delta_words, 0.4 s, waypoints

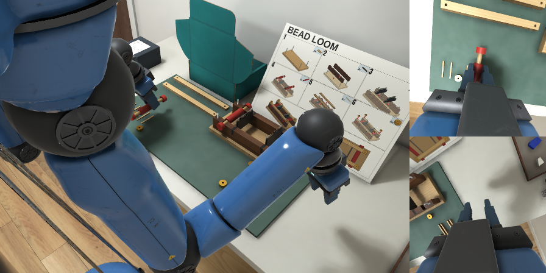R 253 602 453, 29 94 16, 47 0 -88, 32. L -172 664 842, 25 93 26, 71 1 -70, 20. Base. Camera 734, -1 69 72, 100 1 0

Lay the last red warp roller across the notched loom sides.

R right 0 L right 130 up 38 near 57 tipaway 0 close 20 B500500500
